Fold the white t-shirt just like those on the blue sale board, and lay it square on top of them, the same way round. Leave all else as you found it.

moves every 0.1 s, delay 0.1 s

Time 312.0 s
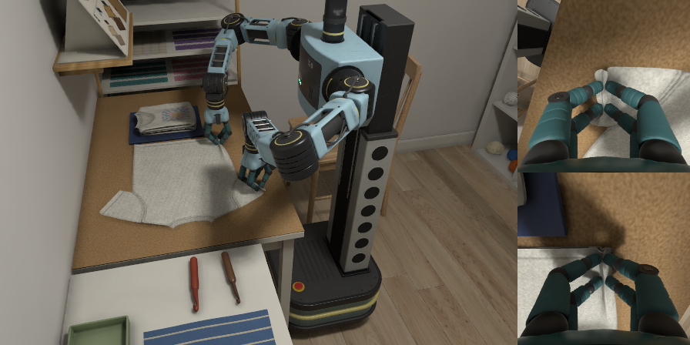C537 R460711579500600500597500523000t519490629i519507628m481509628r481492628e475636652 L495711515500600500429500430001t518509629i519492628m481492629r481508628e518635445

R501502500t500520489m500470480 Li500522487m500523487
L501502500t500486493i500521488m500522487r500478488
Lt500487494i500520489m500521488r500479489
hold
Li500519490m500520489r500480489
Lt500488494
L501502500t500483492i500525485m500526484r500475485
Lt500480489i500529481m500530480r500470480
Li500529480m500530479
hold
Lm500531479
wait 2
L501501500
R501501500500501499500 L501499500500499499500
R501499500 L500495500
R501498500 L500491500499500500500
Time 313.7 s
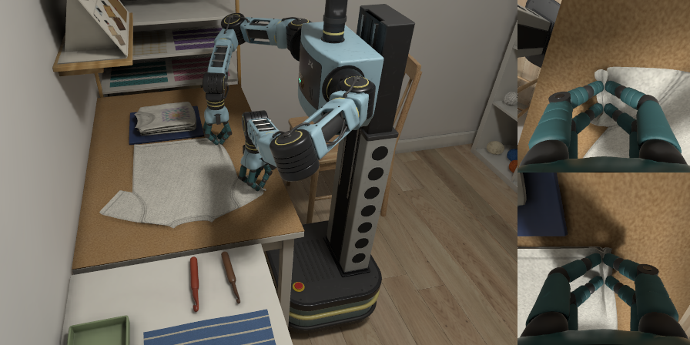C537 R460711579500600500597500523000t519490628i519507628m481509628r481492628e475636652 L495711515500600500429500429000t518509629i519493628m481492629r481507628e518635445

R500496500 L499486500
R500494500 L498482500500502500500
R499492500 L496478499500503500500
R498491500 L493476498500504500500r500470479
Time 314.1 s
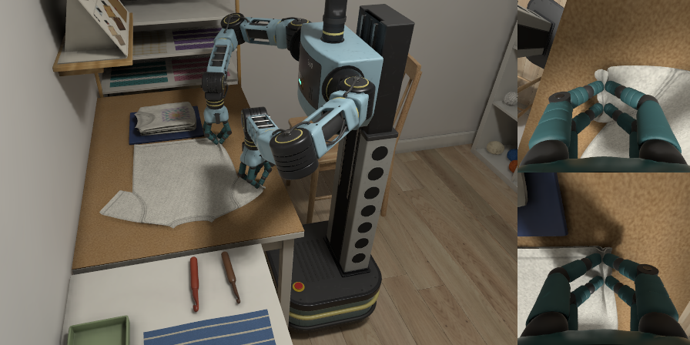C537 R460710579501600500598499522000t519490628i519507628m481509628r481492628e475636652 L494707515500600500429500430000t518509629i519493628m481492629r481508629e518633445

R497491499 L491475498500505500500
R496491499 L488475497500506500500
R495491499 L486476497500507500500
R494491499 L484476496500509500500
